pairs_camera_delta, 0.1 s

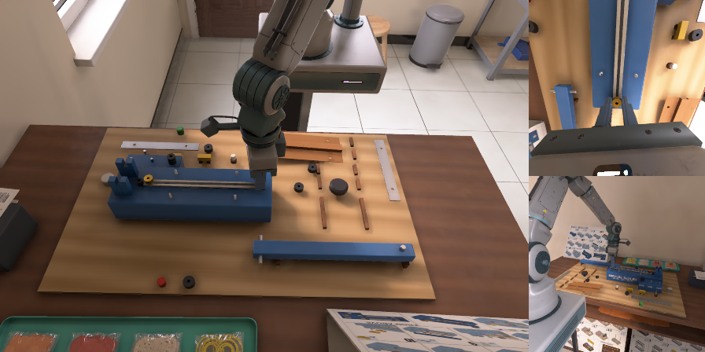R -10 6 701, -3 63 77, -13 -77 63, 16. Base. Camera 646, 3 -63 -77

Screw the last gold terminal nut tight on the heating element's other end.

position x=+1 y=+0 z=+0 rotation rx=-0.7 ry=+18.0 rz=+22.1 grip=-9 | base forward=+0 left=+0 turn_left=+0.0
